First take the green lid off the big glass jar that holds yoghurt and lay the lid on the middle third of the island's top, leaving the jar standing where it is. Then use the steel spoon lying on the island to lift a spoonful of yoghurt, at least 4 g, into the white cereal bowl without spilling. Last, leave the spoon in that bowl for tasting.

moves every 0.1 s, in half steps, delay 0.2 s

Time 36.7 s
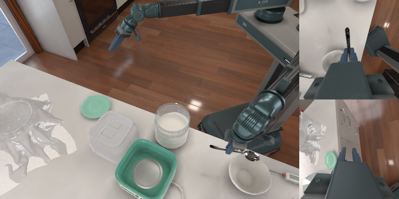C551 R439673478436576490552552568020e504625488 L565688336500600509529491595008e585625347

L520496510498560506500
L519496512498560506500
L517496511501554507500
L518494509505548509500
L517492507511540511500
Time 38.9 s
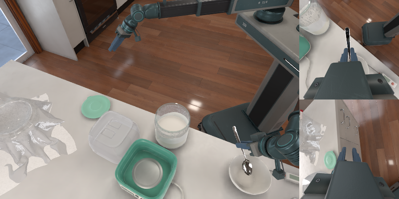C551 R439674478436577490552552568020e504627487 L574680338483586548594500534008e601627328

R501542503e500544500 L501542503e498544499
R501530503e502536501 L501530503e499536497
R502512501e502518501 L502512501e499518497
hold
R504496501
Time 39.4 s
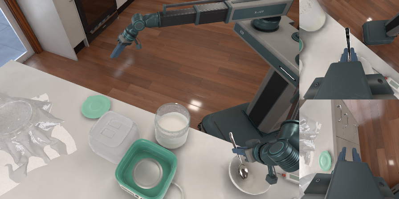C551 R439687478436576490552552568020e504638488 L574693338483586548594500534008e601638329

hold
hold
L502498501500500500525
hold
hold
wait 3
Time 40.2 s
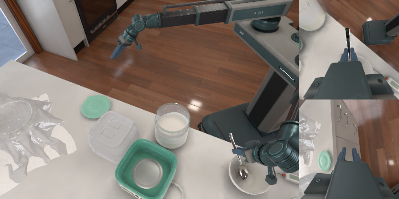C551 R439687478437577490552552568020e504639488 L574693338483586548594500534008e601639328

hold
hold
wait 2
L501488503506494507500
L501478503512484513500
R502496501 L500468504515470521500
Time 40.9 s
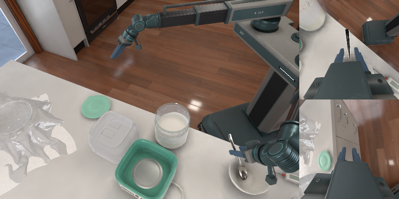C551 R439687478437577490552552568020e504639488 L574693338483586547594500534033e601639328

L500460506517456526500
L498456506515446527500
L496456505510438528500
L494458504507434526500
L493460501506434524500
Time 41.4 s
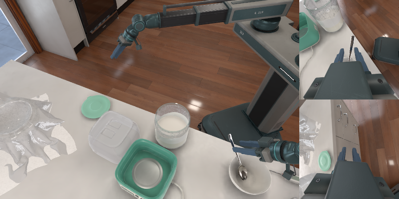C551 R439687478436576490552552568020e504639488 L573684339447572545573511567033e618639331

L482464491503432520500
L471468480497430518500
L461472474490434515500
L457476472483438510500
L462488481471452501500
